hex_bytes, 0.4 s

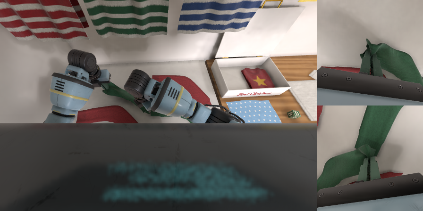R -45 531 277, 12 99 10, 60 0 -80, 4. L -286 531 398, -1 99 16, 100 0 5, 4. Base. Head 0 62. Camera 728, 0 88 47, 100 0 0

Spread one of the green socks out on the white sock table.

9B5A8977580089582BF176FAAC26FF7F889882EF39800800800800800
